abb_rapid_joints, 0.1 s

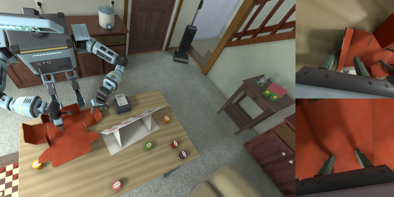R joints 100 16 -88 82 74 -85 -28, 527 -51 15, 0 0 -100, 100 7 0, 67. L joints 95 49 -80 98 88 -69 50, 516 200 42, 2 -35 -94, 6 -93 35, 55. Torso joints 404. Base. Camera 1197 116 1075, -49 40 -78, 44 88 17
T_ROB_R: MoveAbsJ [99.5,16.3,-88.0,81.6,73.9,-84.9,-28.2], vmax, fine, tool0;
T_ROB_R: g_MoveTo 67.0;
T_ROB_L: MoveAbsJ [94.7,48.8,-80.0,98.2,88.0,-69.3,49.6], vmax, fine, tool0;
T_ROB_L: g_MoveTo 55.5;
Set_torso [403.7];
Set_base [0.0,0.0,0.0];

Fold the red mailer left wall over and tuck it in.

T_ROB_R: MoveAbsJ [98.7,16.0,-88.6,80.8,73.3,-83.9,-28.5], vmax, fine, tool0;
T_ROB_R: g_MoveTo 67.6;
T_ROB_L: MoveAbsJ [96.1,41.0,-83.1,96.1,81.4,-72.8,57.1], vmax, fine, tool0;
T_ROB_L: g_MoveTo 55.9;
Set_base [0.0,-0.1,0.0];
